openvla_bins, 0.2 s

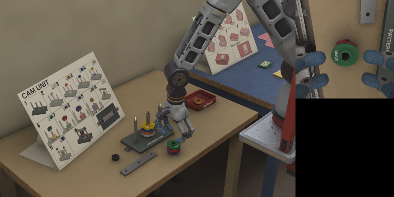R 96 139 1575, 0 87 49, -72 -34 61, 48, tips 18 -32 130, 18 32 131, -18 32 131, -18 -32 130. Base. Camera 1746, 1 -87 -49

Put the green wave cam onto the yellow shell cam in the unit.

127 142 137 128 137 133 99 128 128 128 128 128 128 128 128 128 128 128 128 128 128 128
